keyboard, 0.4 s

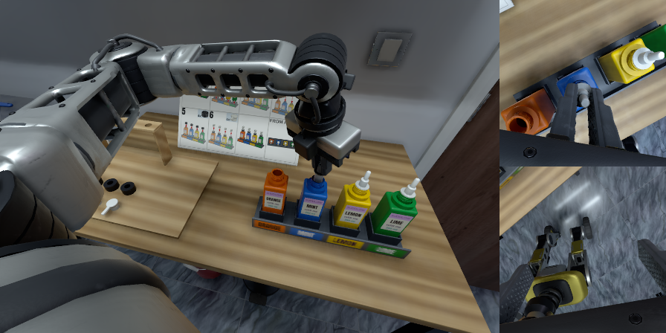R 331 26 5, 0 100 0, 80 0 -60, 110. L 141 283 317, 29 93 22, 59 1 -80, 13. Base. Head 37 42. Camera 470, 0 67 74, 100 0 0

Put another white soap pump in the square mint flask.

L> f18 x13
